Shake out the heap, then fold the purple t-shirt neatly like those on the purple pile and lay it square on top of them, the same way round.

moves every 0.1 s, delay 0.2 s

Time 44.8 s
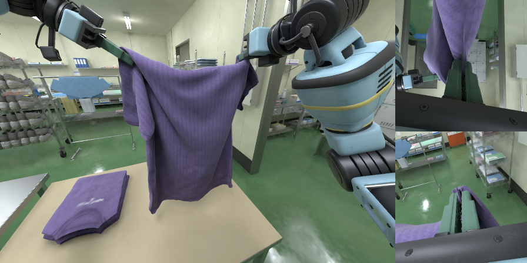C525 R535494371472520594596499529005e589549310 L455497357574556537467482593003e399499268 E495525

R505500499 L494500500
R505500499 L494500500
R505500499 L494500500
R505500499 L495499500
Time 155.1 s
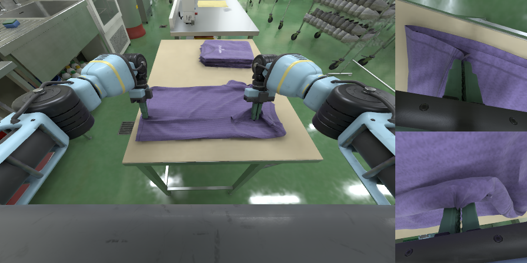C555 R565619349502589455600499503005e581556300 L440620353500591458497542591002e425557302 E500555

hold
hold
hold
hold
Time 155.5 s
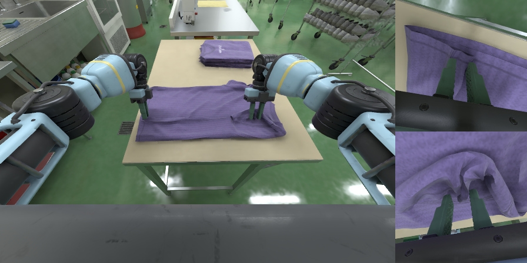C555 R565619349501589455600500503025e581556300 L440620353500591458497542591016e425557302 E500555

hold
L500500500501500500509
R500501503505500500500 L500500501503500500500
R500501506510500500500 L499499502504500500500
R500499508512500501500 L500497503505500500500
R499499511512500501500 L501495504506500500500
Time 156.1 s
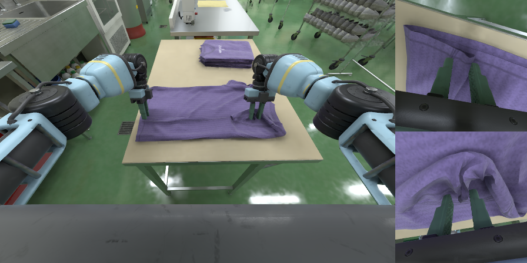C555 R565620350501591458600500503025e583555300 L440620353500591459497541591025e423557301 E500555

R499500514512500501500 L500494504506500500500
R499500515513500501500 L500494504506500500500
R500499515513500501500 L500492504506500500500
R499499516512500501500 L500491504506500500500
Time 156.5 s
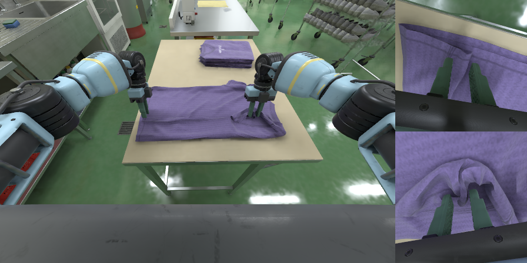C555 R565619355501597475600500503025e591554297 L440618355500595467498533594025e416555300 E500555

R499499516512500501500 L499490504505500500500
R499499516512500501500 L499490503505500500515
R500500515509500500500 L499489502506500500500
R500500513506500500500 L498488500506500500500
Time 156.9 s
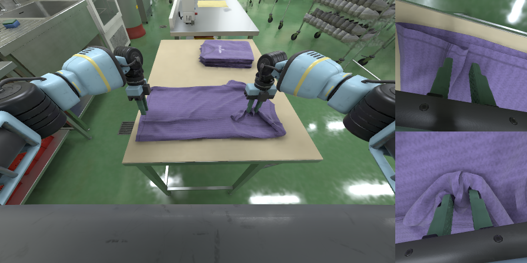C555 R565619362500600493600500503025e596553296 L440614357500597476498524597025e411553299 E500555

R499500513505500500500 L496485499506500500500e483489494
R500500513505500500500 L495482498506500500500
R499500513505500500500 L495480497505500500500
R500500513505500500500 L494479496505500500500
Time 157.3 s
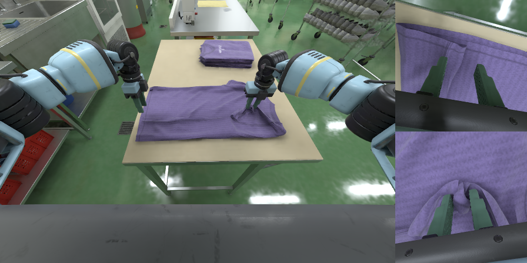C555 R565619368500600504600500503025e596553296 L439609357500599485498515599040e404550297 E500555

R500499515505500500500 L493476495506500500500
R500499515504500500500 L492475494506500500500
R499500514504500501500 L492474493505500500500
R499500513505500501500 L492475493504500500500
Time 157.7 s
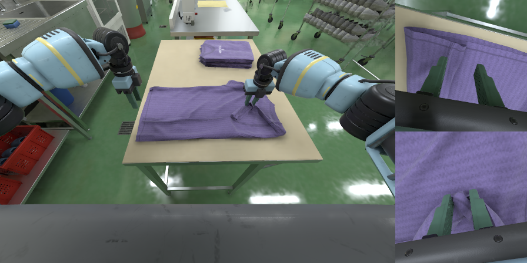C555 R565619374500599511600500503025e593553297 L437600356500600493498507600040e396545293 E500555

R499500508 L496484496503500500500
R500500503 L499494499
hold
hold
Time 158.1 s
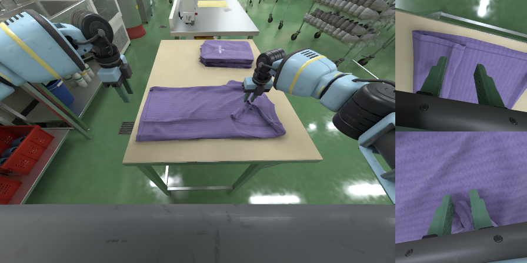C555 R564619379499599517600501503025e590554298 L434590353500600500498500600040e390541290 E500555

R500491504
R500482507
R499477506
R499478502
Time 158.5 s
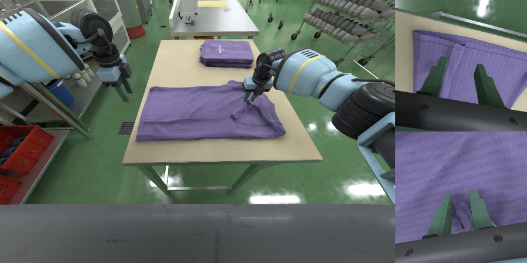C555 R564618380499599517600501503025e590553298 L434590353500600500498500600040e390541290 E500555

R501478497498500499500
R503478491495500499500
R504478483494500499500
R507478476494500500500
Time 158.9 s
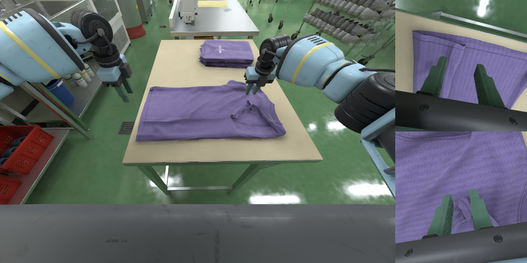C555 R564608381499599516600500503025e589548299 L434590353500600500498500600040e390541290 E500555

R509478469494501500500e529485488
R511477463494501500500
R512477456494500499500
R512478454494500499500
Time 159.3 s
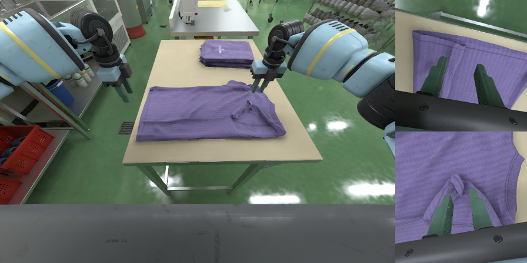C555 R567598371500600508600500503025e597543296 L434590353500600500498500600040e390541290 E500555

R508486470496500500500
R503496489
hold
hold
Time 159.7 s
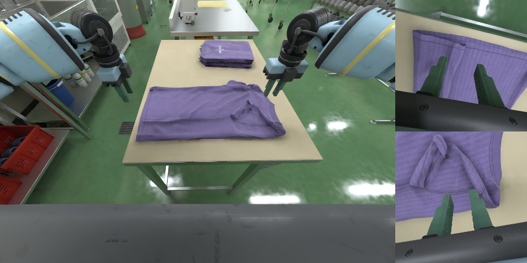C555 R571589355501600501600499502025e610538288 L434590353500600500498500600040e390541290 E500555

B501500500
B508499501
B522499502
B537498504
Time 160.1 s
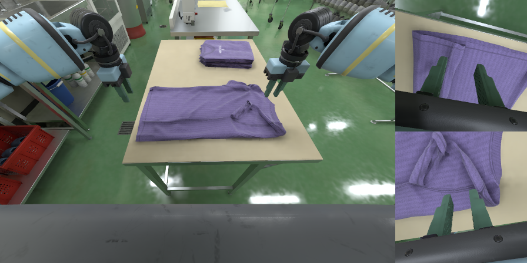C555 R571590354500600500600499502025e611538288 L434590353500600500498500600040e390541290 E500555

B549497505
B556497505
B557497505
B552497505
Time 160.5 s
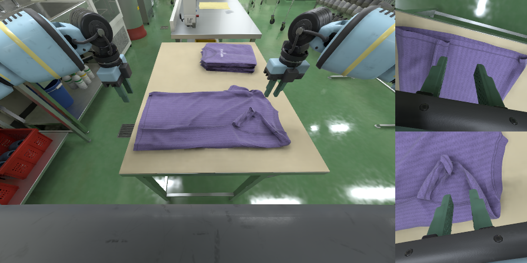C555 R571590354501600500600499502025e611538288 L434590353500600500498500600040e390541290 E500555

B543498504
B530499503
B515499502
hold
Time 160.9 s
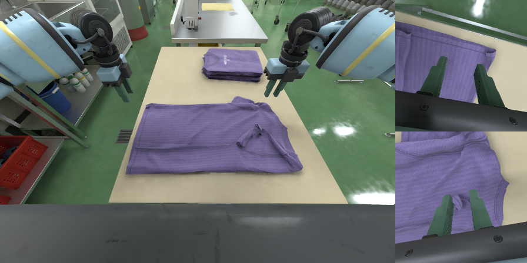C555 R571590354500600500600500502025e610538287 L434590353500600500498500600040e390541289 E500555

L500498496
hold
hold
hold
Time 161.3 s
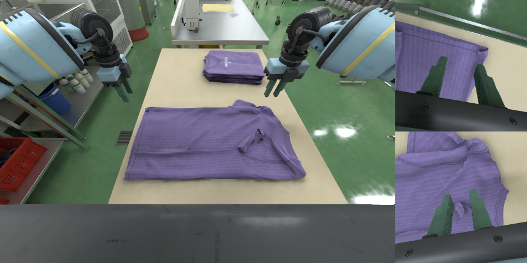C555 R571590354500600500600500502025e610538288 L434590353500600500498500600040e390541290 E500555

hold
hold
R498506487500496500540
R496513475500491500540
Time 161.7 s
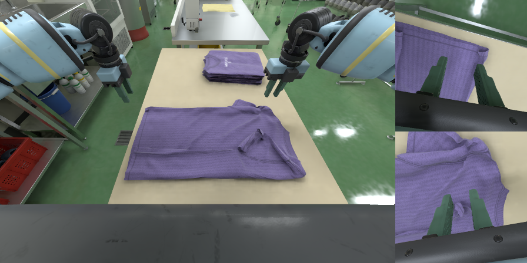C555 R571590354501600500600499502025e611538288 L434590353500600500498500600040e390541290 E500555

R496515470500489500540
R496515470500489500530
R495515471500489500500
R495515471499490501500
